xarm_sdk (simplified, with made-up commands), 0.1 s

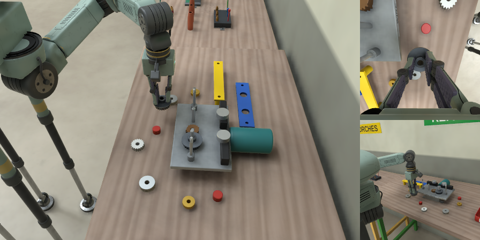R 598 25 95, 1 0 -100, -100 0 -1, 21. Base. Camera 708 -646 670, -6 70 -71, 100 7 -1
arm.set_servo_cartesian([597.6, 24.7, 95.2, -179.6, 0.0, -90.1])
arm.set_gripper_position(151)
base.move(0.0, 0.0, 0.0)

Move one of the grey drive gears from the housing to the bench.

arm.set_servo_cartesian([587.2, 31.8, 64.3, -179.9, 0.0, -90.1])
arm.set_gripper_position(133)
base.move(0.0, 0.1, 0.0)
